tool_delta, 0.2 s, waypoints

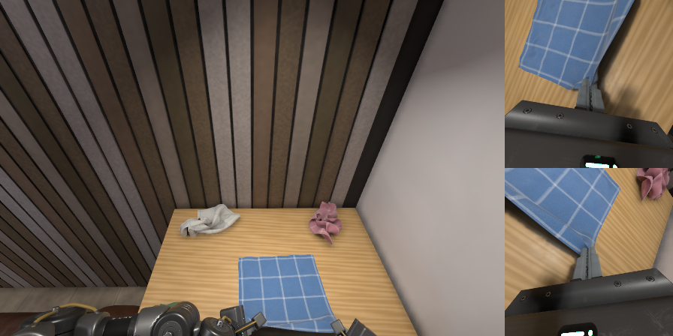R 240 731 208, -4 76 65, 60 -50 62, 2. L -8 731 212, 36 85 39, 20 34 -92, 2. Base. Head 0 38. Camera 1611, 0 62 79, 100 0 0

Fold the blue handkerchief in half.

R500500499500500500498 L500501500499500500498 B500500500
